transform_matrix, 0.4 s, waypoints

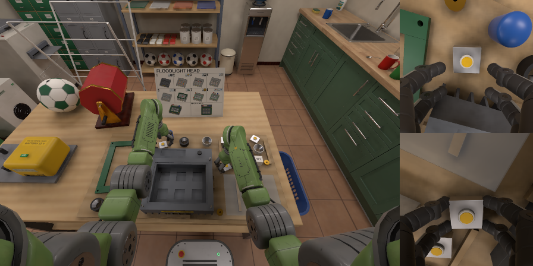R 487 -133 31, 0 0 -100, -43 91 0, 38, tips 18 -27 146, 18 27 146, -18 27 146, -18 -27 146. L 602 201 64, 0 0 -100, 32 -95 0, 53, tips 18 34 147, 18 -34 147, -18 -34 147, -18 34 147. Base. Head 0 52. Camera 110 0 780, 62 0 -79, 0 -100 0
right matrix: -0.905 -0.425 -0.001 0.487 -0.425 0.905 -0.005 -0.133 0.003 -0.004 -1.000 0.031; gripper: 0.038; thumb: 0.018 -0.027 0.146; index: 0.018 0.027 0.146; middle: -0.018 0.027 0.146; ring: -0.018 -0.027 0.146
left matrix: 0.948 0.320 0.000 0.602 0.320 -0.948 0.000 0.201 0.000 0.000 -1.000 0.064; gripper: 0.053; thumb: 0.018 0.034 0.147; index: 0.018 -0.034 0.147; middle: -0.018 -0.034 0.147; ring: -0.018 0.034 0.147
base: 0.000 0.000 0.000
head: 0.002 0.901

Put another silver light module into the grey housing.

right matrix: -0.905 -0.425 -0.001 0.487 -0.425 0.905 -0.005 -0.133 0.003 -0.004 -1.000 0.073; gripper: 0.023; thumb: 0.018 -0.014 0.142; index: 0.018 0.006 0.140; middle: -0.018 0.006 0.140; ring: -0.018 -0.007 0.140
left matrix: 0.948 0.319 0.001 0.601 0.319 -0.948 0.000 0.201 0.001 0.000 -1.000 0.065; index: 0.018 -0.035 0.147; middle: -0.018 -0.035 0.147; ring: -0.018 0.035 0.147
